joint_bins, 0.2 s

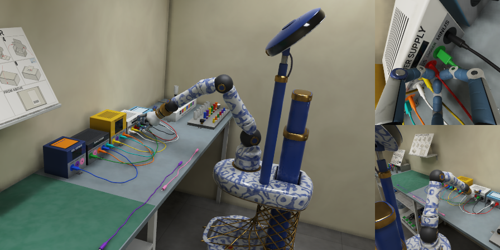R joints -34 27 -34 105 74 9 118, 687 68 844, 75 3 -67, -66 -3 -75, 11, tips 0 -14 133, 11 7 131, -12 7 131. Torso joints 332. Base. Camera -186 1846 1573, 30 -90 -33, -94 -34 8

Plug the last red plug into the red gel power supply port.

129 126 130 130 130 126 126 34 128 127 128 130 128 128 127 129 128 128 128 128 128
